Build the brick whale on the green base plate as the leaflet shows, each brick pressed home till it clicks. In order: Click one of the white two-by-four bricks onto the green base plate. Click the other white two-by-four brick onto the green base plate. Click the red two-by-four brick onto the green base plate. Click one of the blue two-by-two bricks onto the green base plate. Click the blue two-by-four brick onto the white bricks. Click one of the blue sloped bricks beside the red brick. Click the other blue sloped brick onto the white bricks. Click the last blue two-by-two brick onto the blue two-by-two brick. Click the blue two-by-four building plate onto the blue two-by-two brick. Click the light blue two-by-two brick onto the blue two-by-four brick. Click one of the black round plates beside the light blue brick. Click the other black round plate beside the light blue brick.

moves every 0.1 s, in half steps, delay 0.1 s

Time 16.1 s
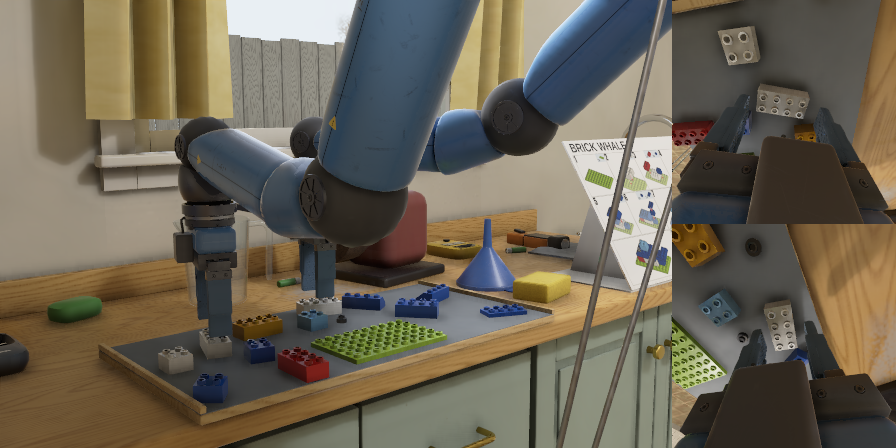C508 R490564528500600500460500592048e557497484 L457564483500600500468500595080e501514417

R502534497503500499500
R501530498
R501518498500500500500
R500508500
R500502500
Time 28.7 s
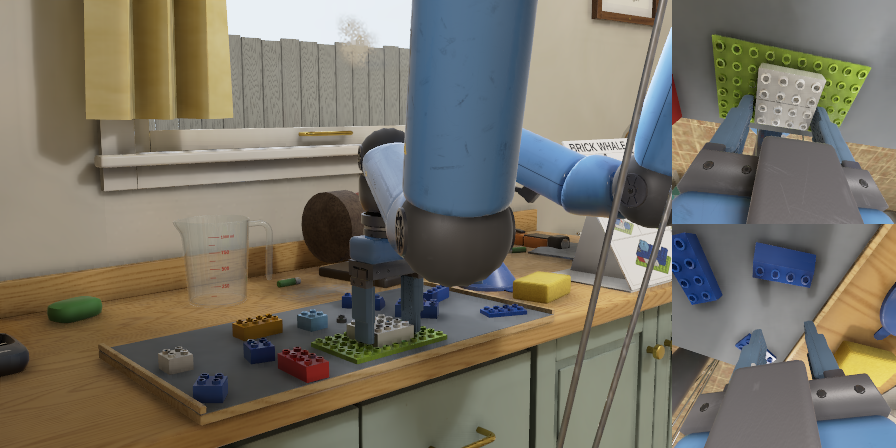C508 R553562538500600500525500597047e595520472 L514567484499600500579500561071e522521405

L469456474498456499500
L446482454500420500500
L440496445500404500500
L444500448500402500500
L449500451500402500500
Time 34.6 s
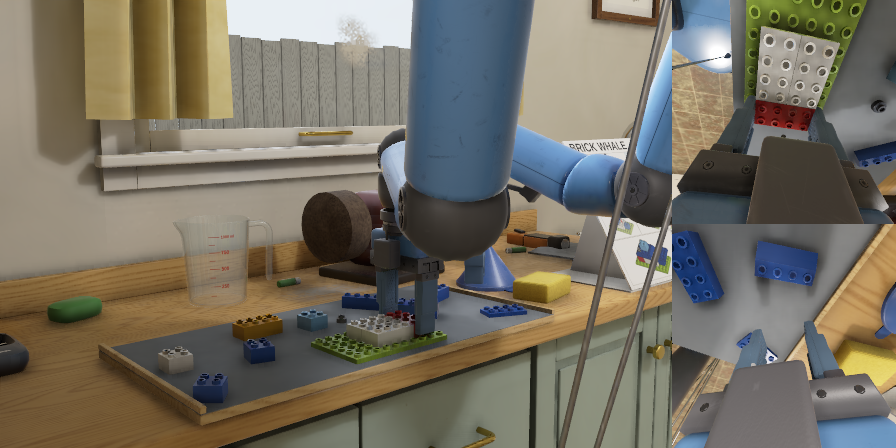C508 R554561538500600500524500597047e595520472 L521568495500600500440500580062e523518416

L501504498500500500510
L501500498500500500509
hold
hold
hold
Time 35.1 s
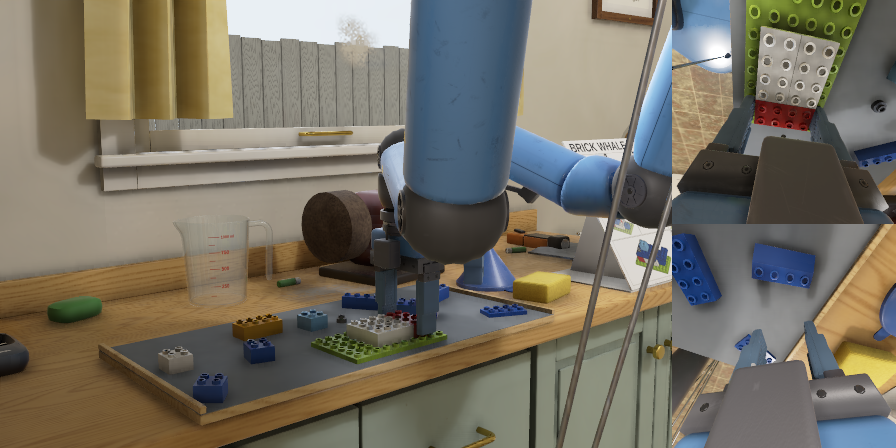C508 R553562538500600500525500597047e595520472 L521569495500600500440500580072e523519415

hold
hold
hold
hold
hold
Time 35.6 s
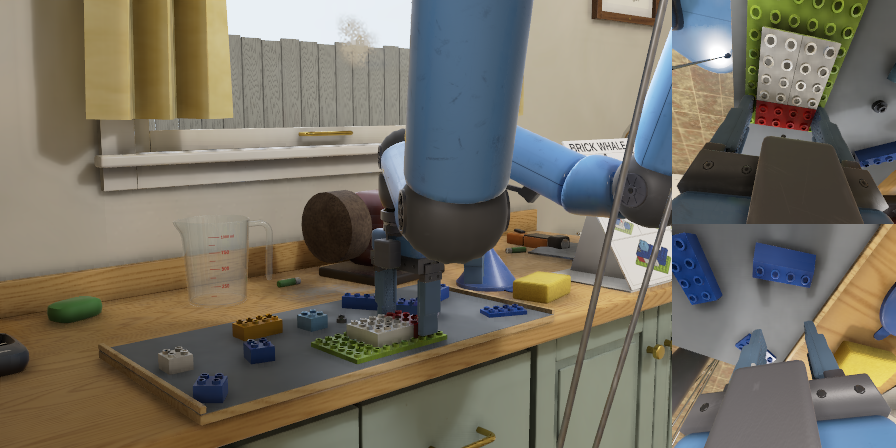C508 R553562538500600500525500597047e595520472 L521569495500600500440500580071e523518415

L497474498
L486450493498502499476
L448460477498506499500
L412484462500512500500
L396496454500516500500
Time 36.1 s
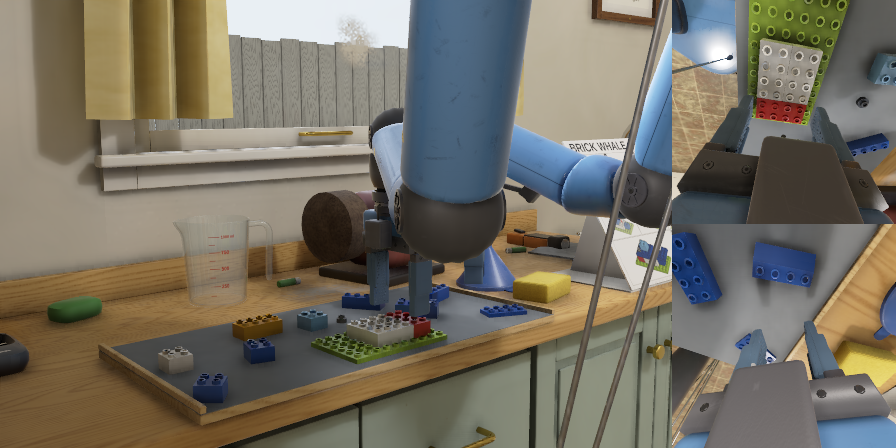C508 R554562538500600500525500597047e595520472 L513561492500600500442500582067e520519413

L393498452499516502500
L394500453499516502500
L396502454499518502500
L402502456499516502500
L412504462499512502500
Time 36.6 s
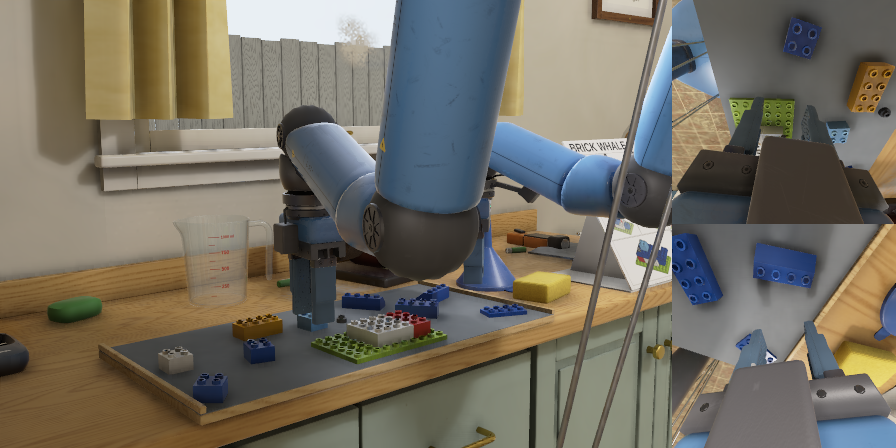C508 R553562538500600500525500597047e595520472 L484561478500600500456500590047e514521407

L437510475500508500500
L464516485
L486512493
hold
hold
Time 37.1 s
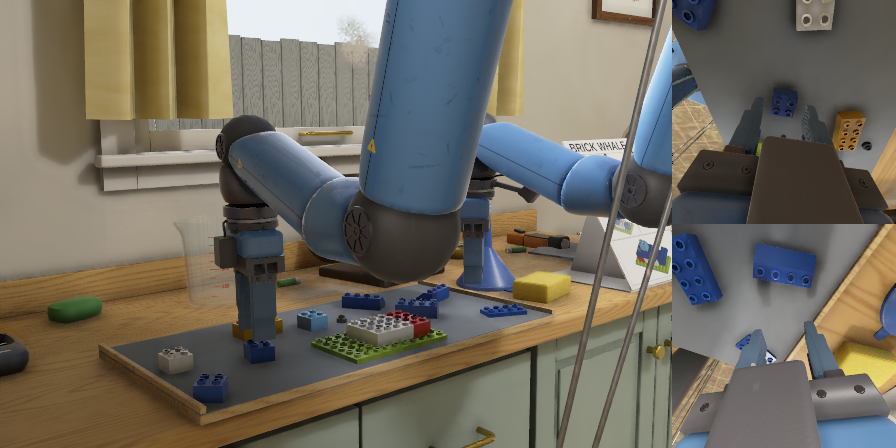C508 R553562538500600500525500597047e595520472 L472564473501600500461500592047e511520406

hold
hold
L500518500
L501534498
L501530498
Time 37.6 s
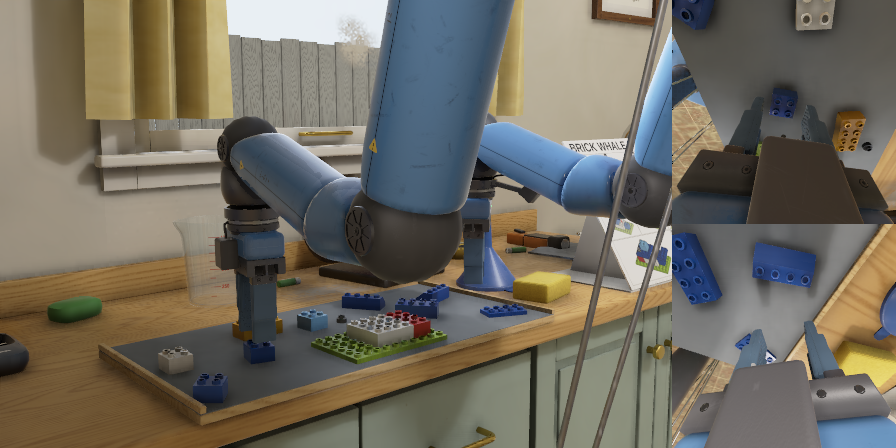C508 R553562538500600500525500597047e595520472 L472566473500600500461500592047e512521405

L500518500
L500508500
hold
hold
L500500500499500502473
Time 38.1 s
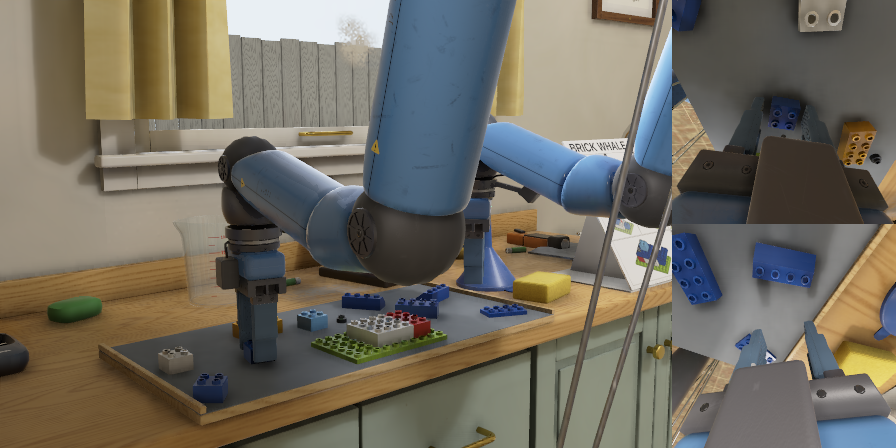C508 R553562538500600500525500597047e595520472 L472570473500600500461500592047e512521405

hold
hold
hold
hold
hold
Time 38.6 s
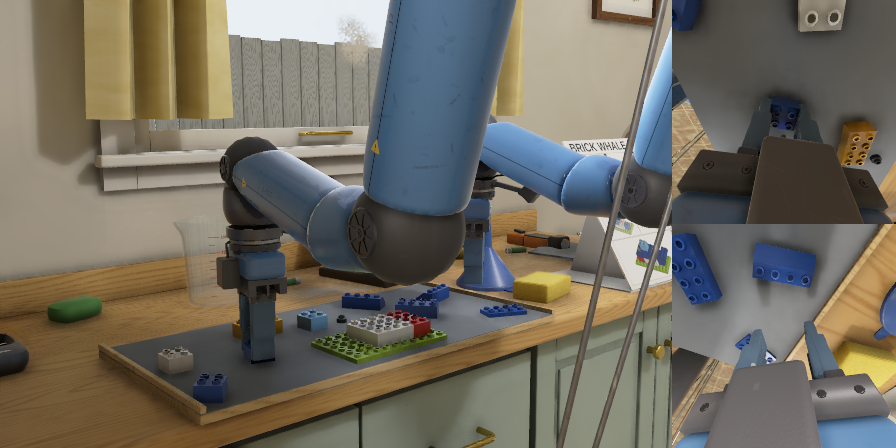C508 R553562538500600500525500597047e595520472 L472570473500600499461500592030e512521405

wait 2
L513478502501496498500
L533458505501492498500
L566466513500484500500
L596484519500476500500
L602496521500474500500
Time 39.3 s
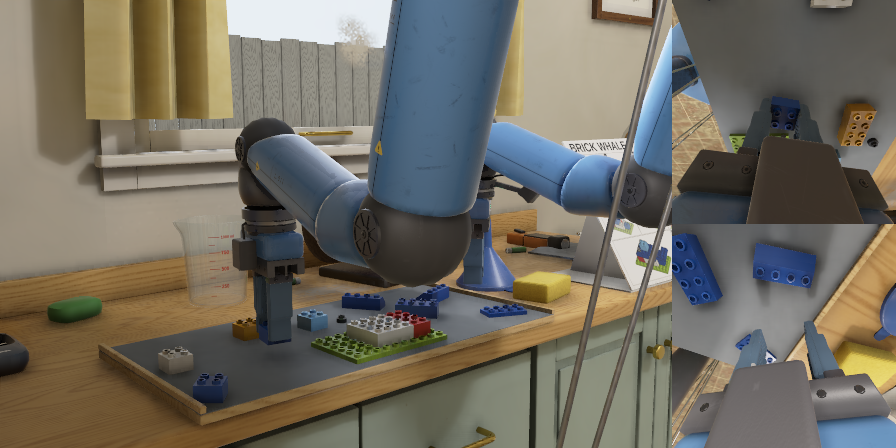C508 R553562538500600500525500597047e595520472 L483564475500600500452500588030e516521404

L591504518500476500500
L565514515501484498500
L537520510
L515512506500498500500
hold
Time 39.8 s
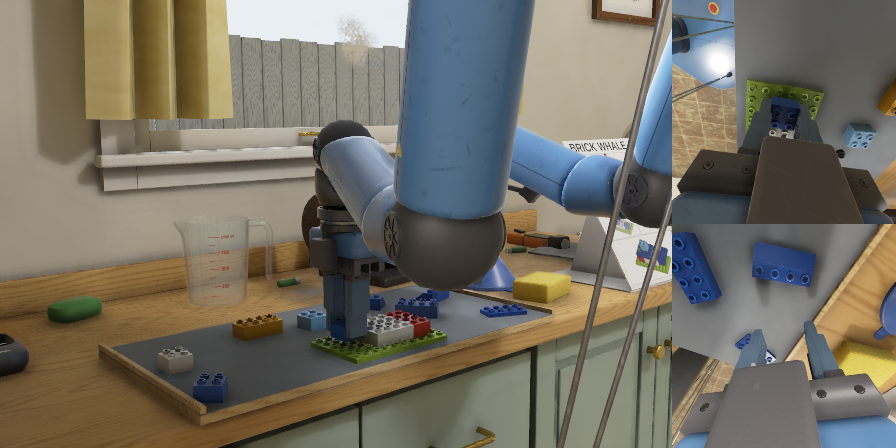C508 R553562538500600500525500597047e595520472 L501566480500600500440500580030e520522403

L500500500
hold
hold
L502502501
L502504504
L501506503
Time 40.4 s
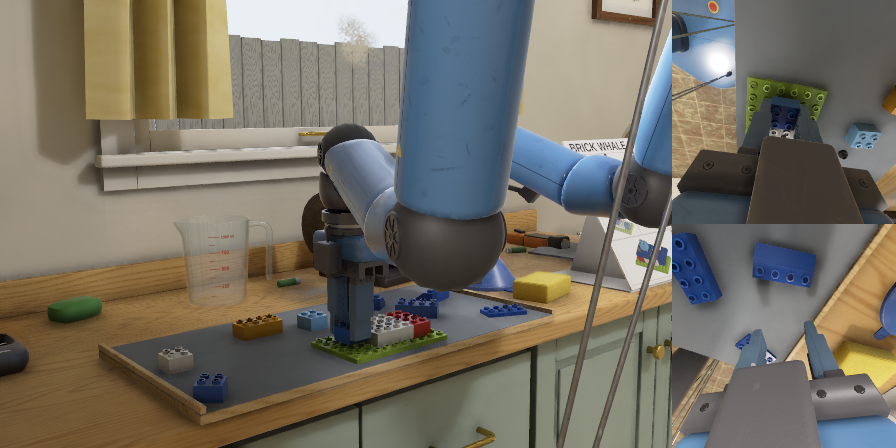C508 R553562538500600500525500597047e595520472 L502567480499600500439500580030e520522403

L500506500
L501508498
L501512498
L501516498498500499500
L500518500
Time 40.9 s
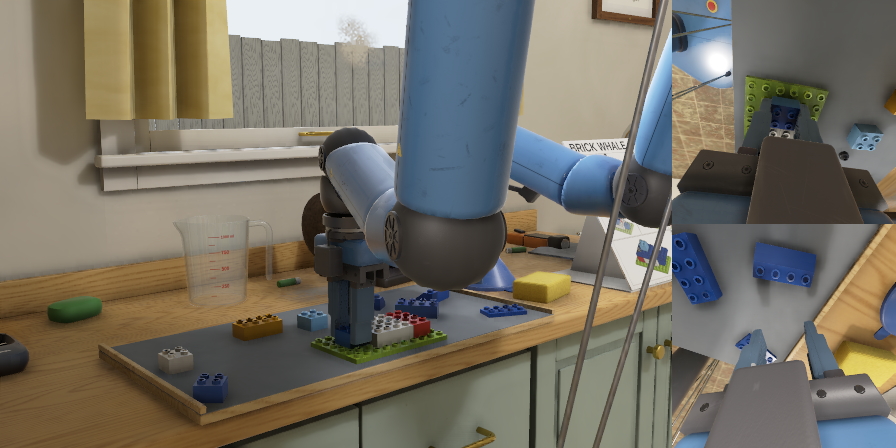C508 R553562538500600500525500597047e595520472 L502568480499600500439499580030e520522403

hold
hold
hold
L501508498
L501502498500500500510
L501500498500500500509
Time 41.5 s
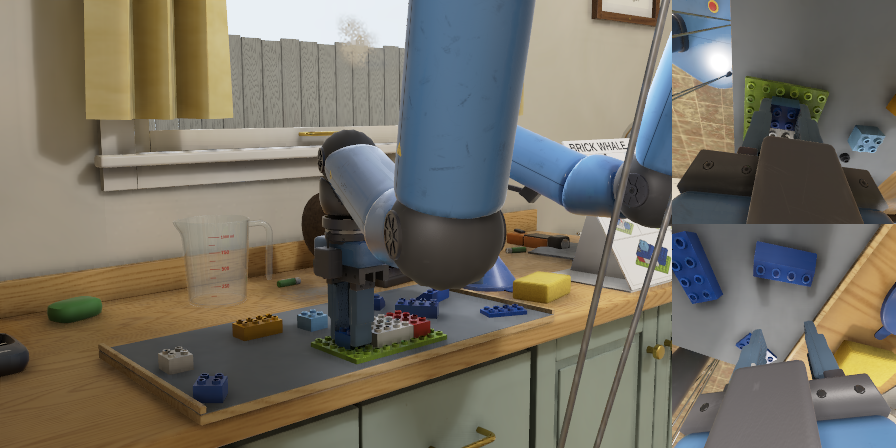C508 R553562538500600500525500597047e595520472 L502568480500600500439500580030e520522404

hold
hold
hold
hold
hold
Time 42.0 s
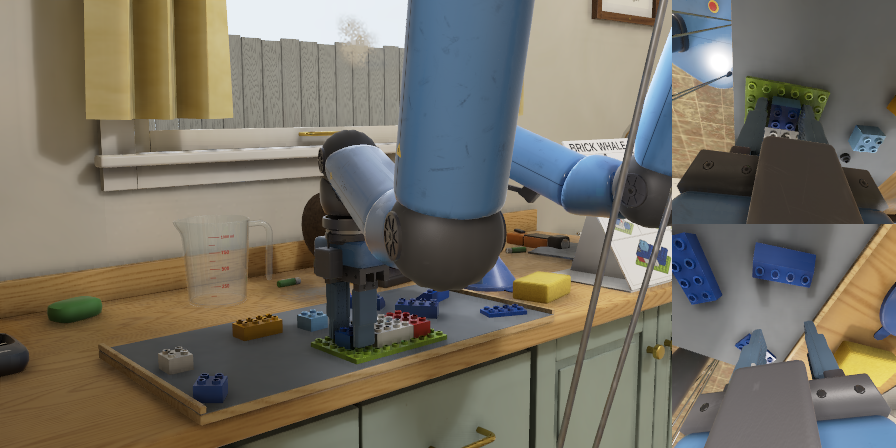C508 R553562538500600500525500597047e595520472 L502568480500600500439500580039e520522403

hold
hold
R480496487
R459494472
R436494459
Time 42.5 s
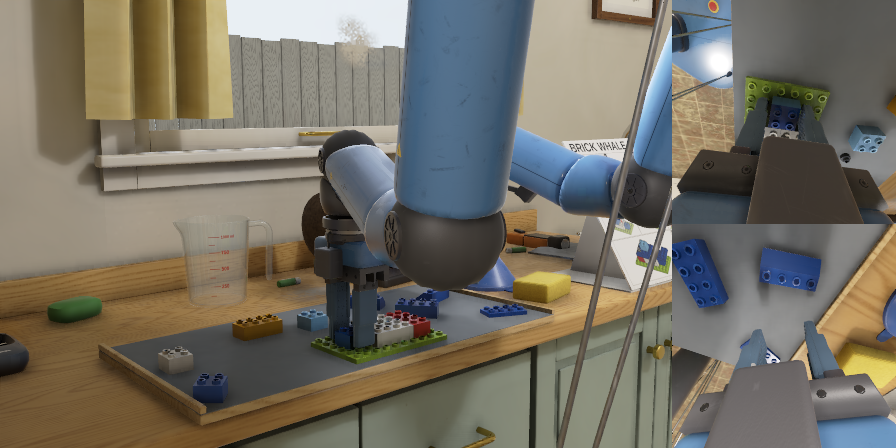C508 R549561535500600500525500597047e594520472 L502568480500600499439500580039e520522403

R420498451
R420502451
R431504456
R452510470
R473514482
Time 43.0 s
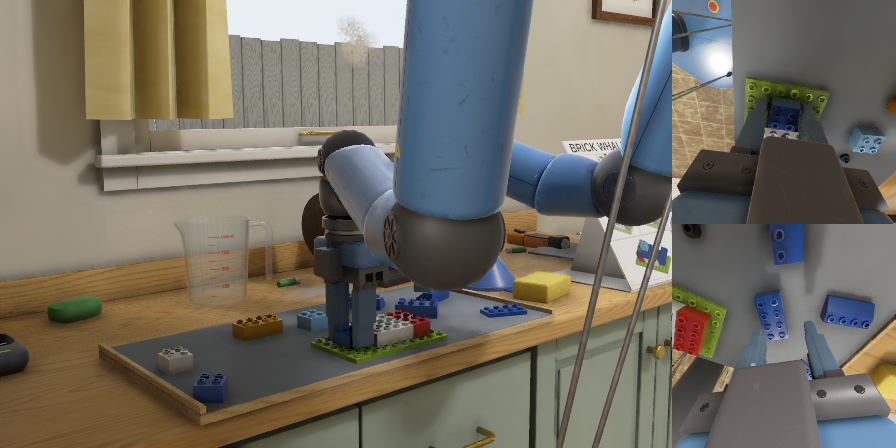C508 R530562524501600500524500597047e587518470 L502569480500600500439500580039e520522403

R488510492
hold
hold
hold
R501518498 L495474497500502500500
R501534498 L486452485500506500508
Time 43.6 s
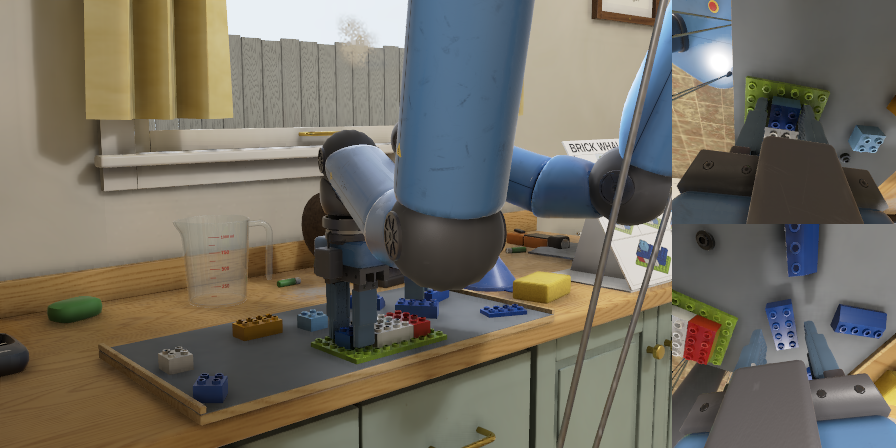C508 R528564523500600500525500597047e587518470 L502568480500600499440500580039e520522403

R501530498 L460460459500518500500
R500518500500500500473 L433482431500532500500
L422494419500542500500
L419500416500546500500
L419500416500548500500
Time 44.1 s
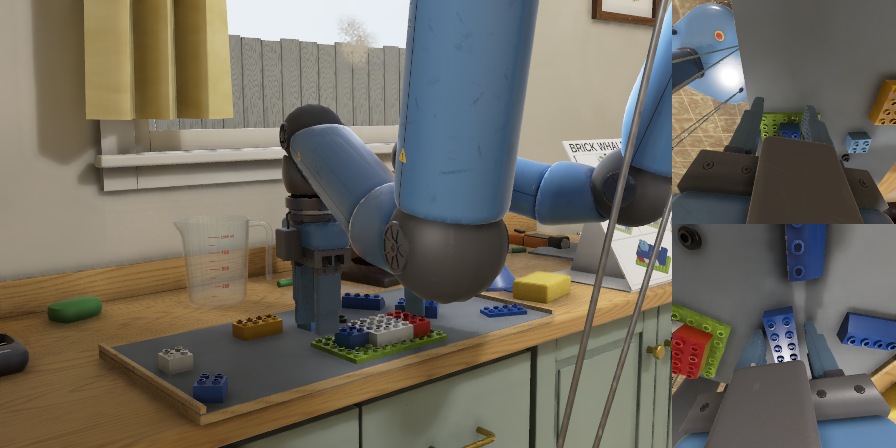C508 R528570523500600500525500597047e587519469 L487561464500600500463500593047e519523393

L422500419499548502500
L426502424499542502500
L433506431499536502500
L451512450499524502500
L471516471497512501500
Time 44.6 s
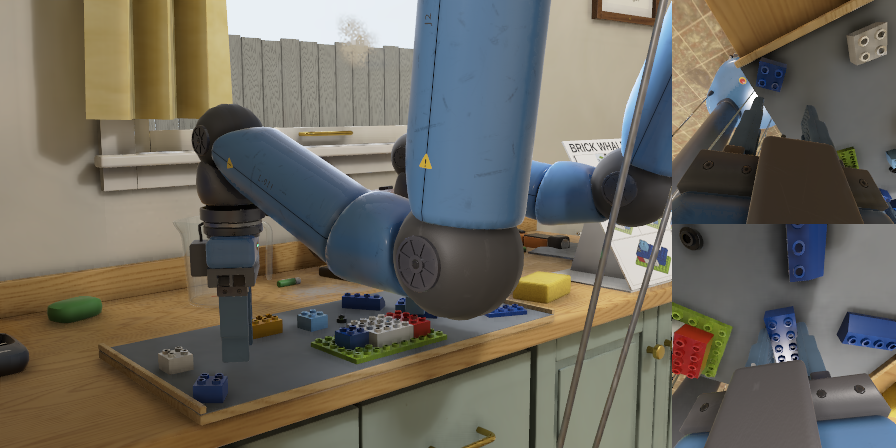C508 R528570523500600500525500597030e587519469 L467562444500600501501499600047e520524388

L486512488
L495504497
hold
hold
R496470488500512500500
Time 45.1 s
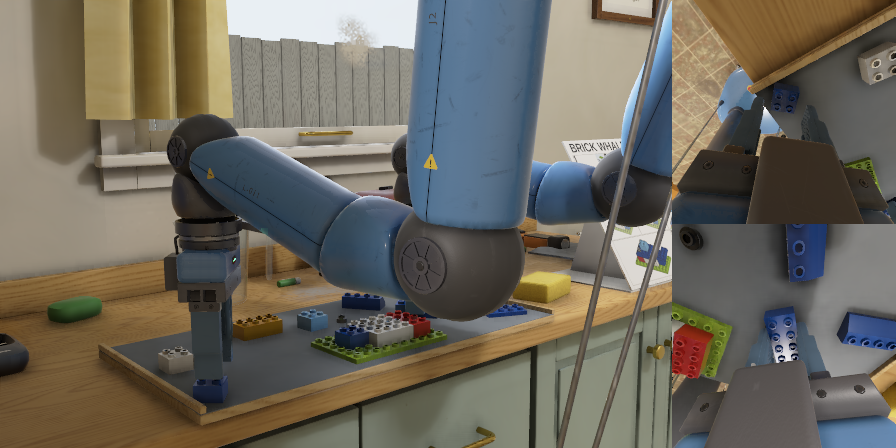C508 R528570523500600500524500597030e587519469 L464564441500600500505500600047e520524388

R489444471500526500500
R473452433500546500500
R459474400500562500500
R452488388500566500500
R456498393499560502500
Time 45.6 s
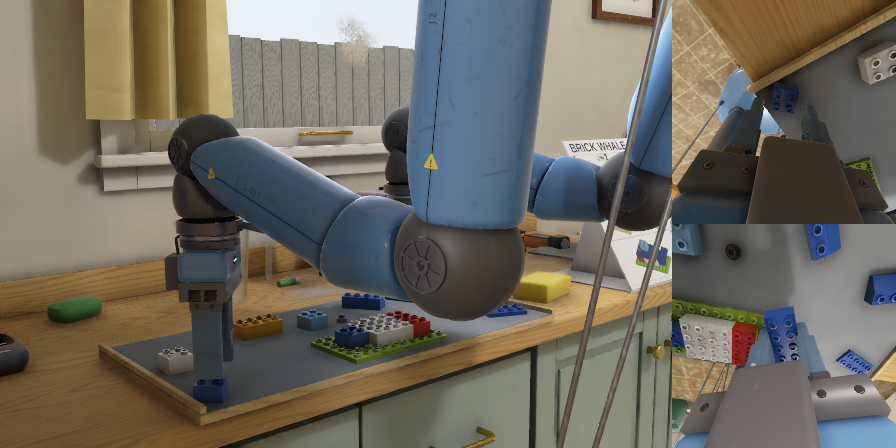C508 R521560506500600501560499580030e587520462 L464564441500600499504501600047e520524388

R467506420499540502500
R479510449497522501500
R490508476497510501500
hold
R502502501500500500500
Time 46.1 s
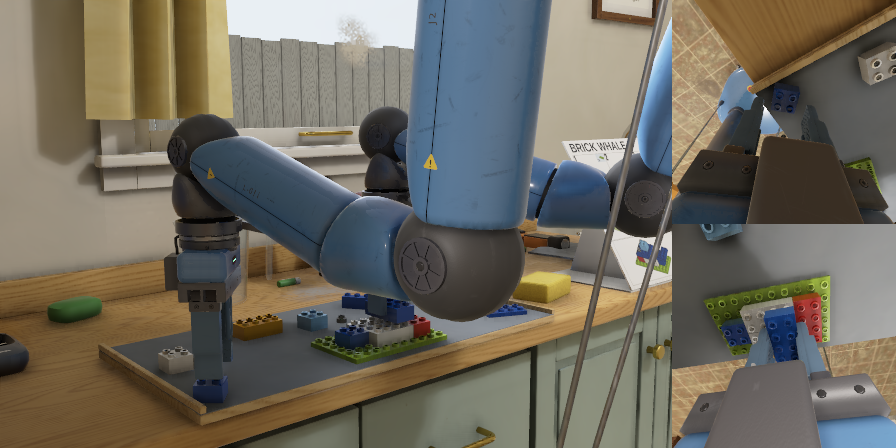C508 R515561490500600500580500560030e586520459 L464564441500600500504500600047e520524388

R502500501
R500500500
R499502502
R499504502
R501504503
